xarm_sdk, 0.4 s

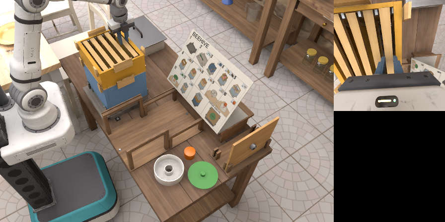R 522 164 349, 1 0 -100, 99 14 1, 21. Base. Camera 226 -966 1288, 25 56 -79, 91 -42 0
arm.set_servo_cartesian([522.1, 163.8, 349.1, 179.7, 0.0, 98.2])
arm.set_gripper_position(164)
base.move(0.0, 0.0, 0.0)

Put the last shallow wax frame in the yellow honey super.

arm.set_servo_cartesian([522.6, 164.2, 348.6, 179.7, 0.0, 98.2])
arm.set_gripper_position(280)
base.move(0.1, 0.0, 0.0)
